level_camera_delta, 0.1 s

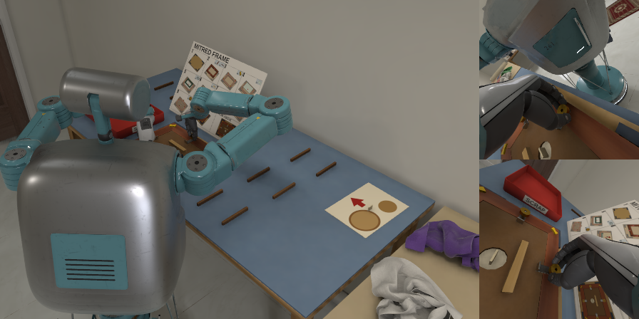R -167 921 1441, 0 100 0, -33 -1 95, 18, tips 15 30 124, 24 63 125, 6 65 125. L -313 922 1306, 0 100 -1, -33 1 94, 18, tips 16 -29 124, 24 -62 125, 6 -63 125. Base. Camera 973, 0 58 81, 100 0 0

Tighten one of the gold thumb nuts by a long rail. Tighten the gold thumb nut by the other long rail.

R502499501500485500502t500499500i500501500m500501500 L502499499500485500502t500501500i500499500m500499500 B500500500
